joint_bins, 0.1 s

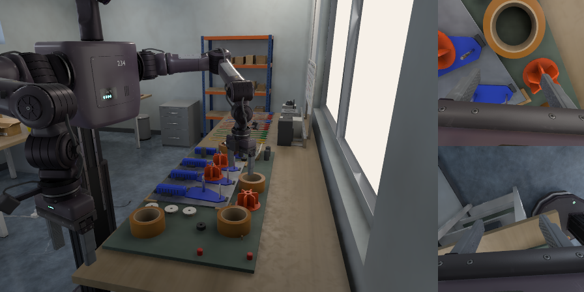R joints 115 73 -123 99 -79 5 24, 441 -424 179, 0 0 -100, -100 0 0, 84. L joints 94 42 -110 93 -73 3 31, 503 217 122, -1 0 -100, 94 -34 -1, 92. Torso joints 801. Base. Camera 920 -697 551, -46 83 -32, 88 48 -1

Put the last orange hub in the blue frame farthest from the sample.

131 128 128 129 126 129 128 196 126 114 129 112 128 132 122 214 125 128 128 128
